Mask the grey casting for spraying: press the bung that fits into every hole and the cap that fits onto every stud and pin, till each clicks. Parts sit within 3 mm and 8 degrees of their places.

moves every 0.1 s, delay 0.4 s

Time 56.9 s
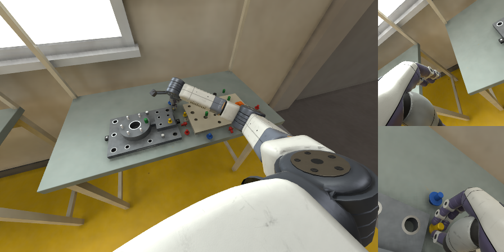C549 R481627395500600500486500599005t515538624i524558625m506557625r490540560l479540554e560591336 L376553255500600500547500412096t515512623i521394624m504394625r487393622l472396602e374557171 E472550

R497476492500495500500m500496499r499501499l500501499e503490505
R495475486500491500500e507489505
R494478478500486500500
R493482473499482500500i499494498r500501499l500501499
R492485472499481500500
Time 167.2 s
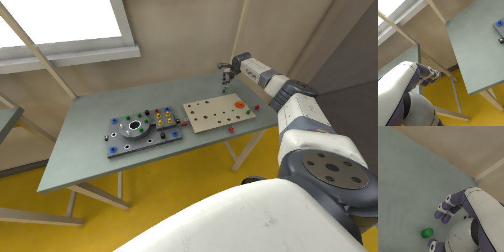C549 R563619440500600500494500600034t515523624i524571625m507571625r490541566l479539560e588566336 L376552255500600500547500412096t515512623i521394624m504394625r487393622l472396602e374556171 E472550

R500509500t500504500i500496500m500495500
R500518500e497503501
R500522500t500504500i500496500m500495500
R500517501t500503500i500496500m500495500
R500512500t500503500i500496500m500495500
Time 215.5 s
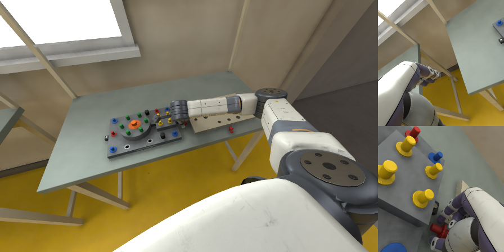C549 R494630364517598503482500598012t515528625i516566625m506543574r490540566l479539560e574575340 L376552255500600500547500412096t515512623i521394624m504394625r487393622l472396602e374556171 E472550

Rt500506500i500495500
Rt500506500i500495500
Rt500505500i500495500
Rt500506500i500494500
Rt501505498i501496498r500500499l500500499
R500501500t501509497i501492497m500500497r500500497l500500497
Rt501510496i502491496l501500497
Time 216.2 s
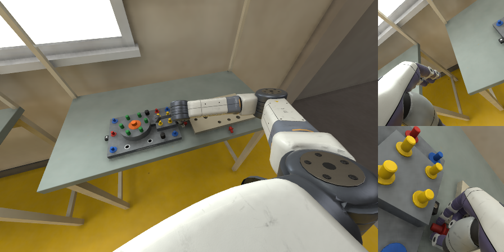C549 R494630364517598503482500598003t515534625i516561626m506543574r490540566l479539560e574575340 L376552255500600500547500412096t515512623i521394624m504394625r487393622l472396602e374556171 E472550

Rm500500497r500500497l501501497
Rt501510497m500500497r500500497l501501497
Rm500500497r500500497
hold
Ri501491498m500500497r500500497l500500498
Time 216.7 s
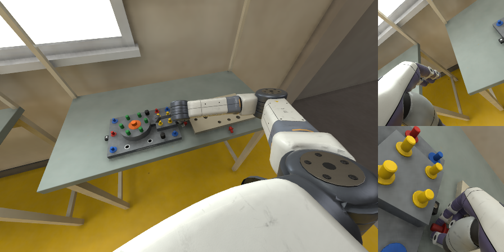C549 R494630364517598503482500598001t515536625i516559625m506544572r490540564l479539558e574575340 L376552255500600500547500412096t515512623i521394624m504394625r487393622l472396602e374556171 E472550

hold
Rm500500497r500501497l500500498
hold
R500500500m500500497l500501498
R500496501r500501499
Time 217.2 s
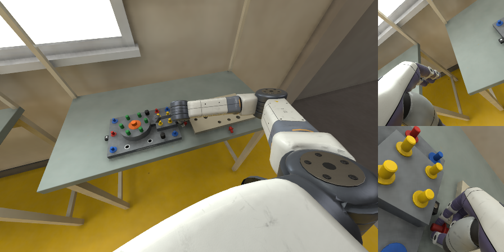C549 R494630364517598503482500598001t515536625i516559625m506544568r490540560l479540554e574575340 L376552255500600500547500412096t515512623i521394624m504394625r487393622l472396602e374556171 E472550

R499490503500500501500
R498484510499499504500m500501499r499501499l500501500e505490501
R496482516498499508500e510488500
R495486524497498513500
R494492529495498517500
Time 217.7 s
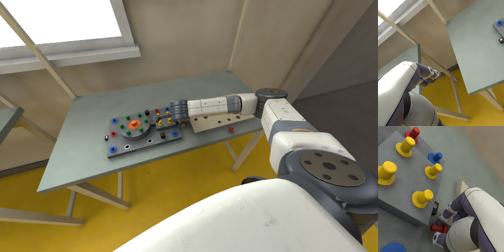C549 R494629365517598503482500598001t515536625i516559626m506544564r490542557l478541551e574574340 L376552255500600500547500412096t515512623i521394624m504394625r487393622l472396602e374556171 E472550

R495497531495497518500
R495499530495497519500
R495500528496497520500
R495501527496497520500
R495501527495497520500
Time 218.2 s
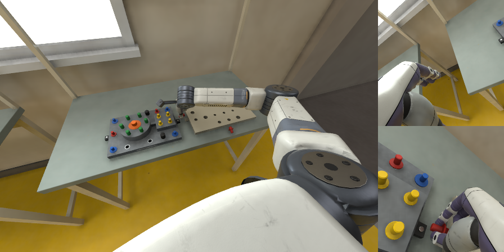C549 R491623375498600498479502598001t515536625i516559626m506545563r490542556l478542551e579571339 L376553255500600500547500412096t515512623i521394624m504394625r487393622l472396602e374557171 E472550

R495503528495497519500
R495504529495497519500
R494506530496498519500e496506500
R494507528496498517500
R495510524497499513500
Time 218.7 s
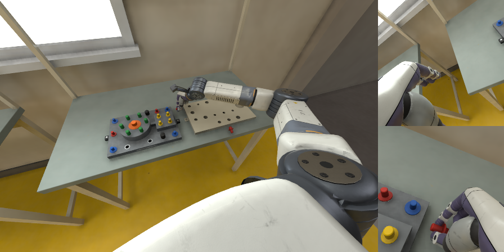C549 R487623389465593488473502596001t515536625i516559626m506545563r490542556l478542551e586572336 L376553255500600500547500412096t515512623i521394624m504394625r487393622l472396602e374557171 E472550

R497511515499499508500
R499511508
R499509502500500501500
R500507500
R500504500
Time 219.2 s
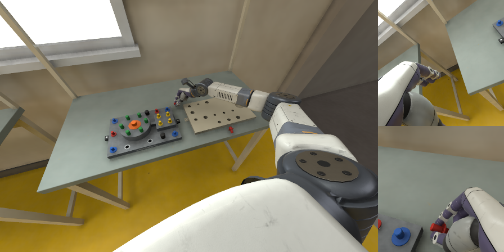C549 R483626402442579481469501595001t515536625i516559626m506545563r490542556l478542551e583576336 L376553255500600500547500412096t515512623i521394624m504394625r487393622l472396602e374557171 E472550

Rt502510497i501491497r500501499
hold
hold
Rt501505499i501496499
Rt499500500i501500500
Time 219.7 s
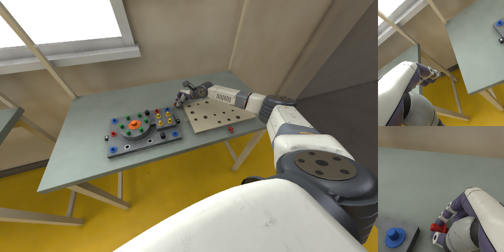C549 R483629403441578481469500595001t515536625i516559626m506545563r490542556l478542551e581579336 L376553255500600500547500412096t515512623i521394624m504394625r487393622l472396602e374557171 E472550

Rt500498500i500502500
Rt500496500i499504500
Rt500490499i499510499m500500502r500498502l500499501
Rt500490499i499510499m500500504r500497504l501498505
Rt500493500i499506500m500500505r500498506l500499503
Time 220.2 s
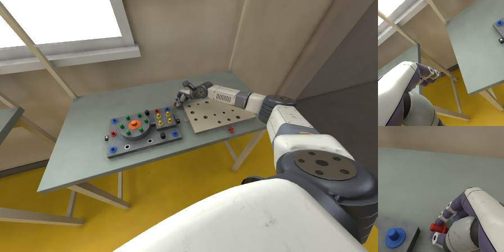C549 R483629403441578481469500595003t515534625i516560626m506545563r490543556l478542551e581579336 L376553255500600500547500412096t515512623i521394624m504394625r487393622l472396602e374557171 E472550

Rm500500506l501498503
Rl501498503
Rr500500502
Rm500500502r500500502
Rm500500502r500500502l500500502
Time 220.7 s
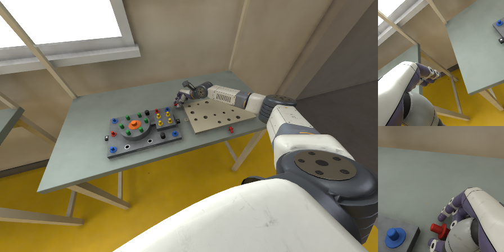C549 R483629403441578481469500595019t515524624i515570625m506545567r490540561l478540555e581579336 L376553255500600500547500412096t515512623i521394624m504394625r487393622l472396602e374557171 E472550

Rr500500502
Rm500500502r500500502
R500497500l500501501
R500492500500500499500m500499501
R499490500501500496500m500499501
R499492500503500492500
R498494499504500488500
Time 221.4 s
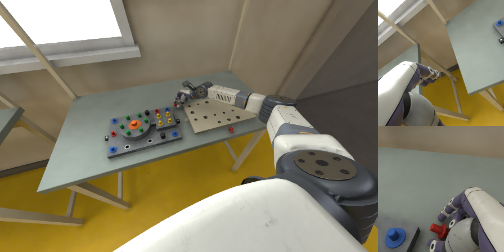C549 R483629403441578481469500595020t515523625i515570626m507544573r490540565l478538559e581579336 L376553255500600500547500412096t515512623i521394624m504394625r487393622l472396602e374557171 E472550

R497493499505500484500
R496494499506500481500
R496494498507500481500
R496494499507500481500
R496495499506500481500e480486510
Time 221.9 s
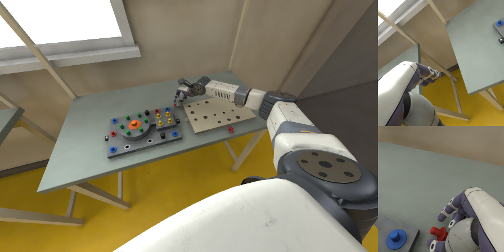C549 R483626403451586484469500595019t515523625i515570626m507543574r490540566l478539560e580576337 L376553255500600500547500412096t515512623i521394624m504394625r487393622l472396602e374557171 E472550

R496495499506500481500e478486510
R496495499506500481500
R495496498506500480500
R496496499506500480500
R496496498506500482500
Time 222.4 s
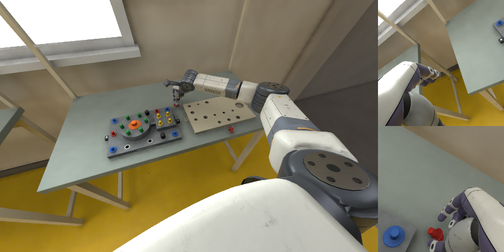C549 R482623403482598494469500595019t515523625i515570626m507543574r490540566l478539560e572570342 L376552255500600500547500412096t515512623i521394624m504394625r487393622l472396602e374557171 E472550

R496497498505500484500
R497499499504500488500
R498503500502500493500
R499504500501500497500
R500503500
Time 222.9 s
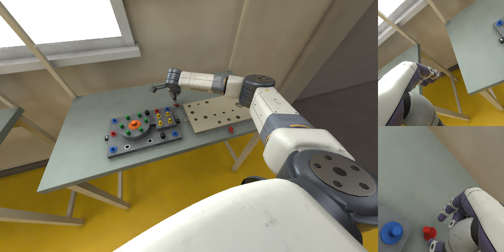C549 R481621402515599505469500595019t515523625i515570626m507543574r490540566l478539560e560565345 L376552255500600500547500412096t515512623i521394624m504394625r487393622l472396602e374556171 E472550

hold
hold
R501507500t500506500i500494500
R501513500
R501516500t500506500i500493500
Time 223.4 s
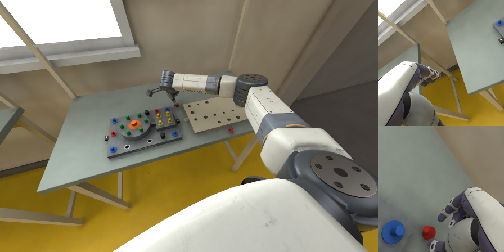C549 R481622402524597508469500595019t515523625i515570626m507543574r490540566l478539560e555565346 L376552255500600500547500412096t515512623i521394624m504394625r487393622l472396602e374556171 E472550

R500513500t500505500i501493500
R500508500t500505500i501493500
R499505499t500505500i501493500
Rt500505500i501493500
Rt500503499i500496499
Rt500507498i501492497m500500498r500500499l501500499
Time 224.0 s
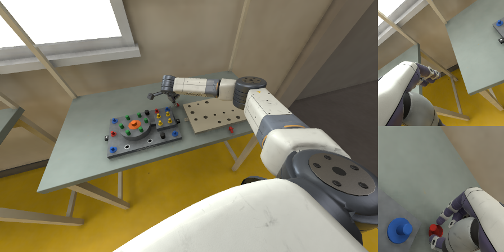C550 R481627402524597508469500595008t515530625i515562626m507543574r490540566l478539560e555567345 L376552255500600500547500412096t515512623i521394624m504394625r487393622l472396602e374556171 E472550

Rt501510497i502490496m500500497r500500497l501500497
Rm500500497
Rt501511497i502489497m500500497r500500497l501500497
Rm500500497r500500497
Ri501489496m500500497l501501498
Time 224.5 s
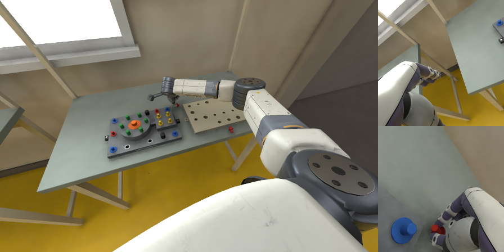C549 R481628402524597508469500595002t515533625i516557626m507543574r490540566l478539559e554568345 L376552255500600500547500412096t515512623i521394624m504394625r487393622l472396602e374557171 E472550

Rm500500497r500500497l500500498
R500497501t501508498i501492497m500500497l500500498
R500491500t501506498i501494498m500501498r500501498l500501499
R500481499500501501500r500502500
R499470497501502503500m500500501e504485503
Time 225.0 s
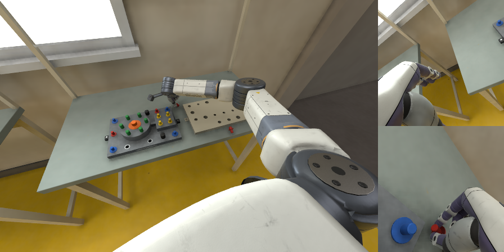C549 R481628402524597508469500595001t515534625i516557626m507544569r490540561l479540555e554568345 L376552255500600500547500412096t515512623i521394624m504394625r487393622l472396602e374557171 E472550

R496458494501505506500l500500501
R493451487502508510500
R488451478502510513500
R483456470502512515500
R478466464502512515500t500508498i501491497e496494501
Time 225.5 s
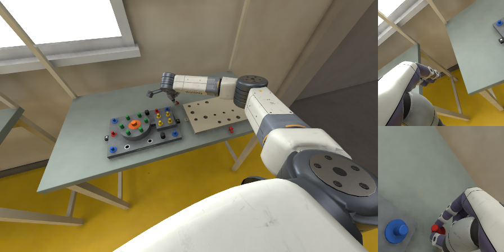C550 R481621402522597508471499596002t515534625i516557626m507544566r490541559l479541553e556565346 L376552255500600500547500412096t515512623i521394624m504394625r487393622l472396602e374557171 E472550

R475476461502512515500t501509498m500500499l500500499e491497501
R474484460502513515500t501510498i502490497r500501498e487501501
R474490459502513516500t501511497i502489497m500501498l500501498
R475494459502513516500m500501498r500501498
R475497459502512516500m500501497r499501498l500501498
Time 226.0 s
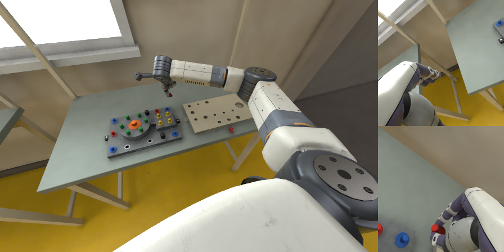C549 R473599390502600510489490599002t515534625i516557626m507544567r490542560l478541554e558559346 L376552255500600500547500412096t515512623i521394624m504394625r487393622l472396602e374557171 E472550

R475500459502512516500
R474502458503513516500e470515496
R474504458503513516500t501507498i501491497m500499500l501500500
R474507458502512515500t501505499i501493498m500499502r500499502l501499502
R474512458502512515500m500499503
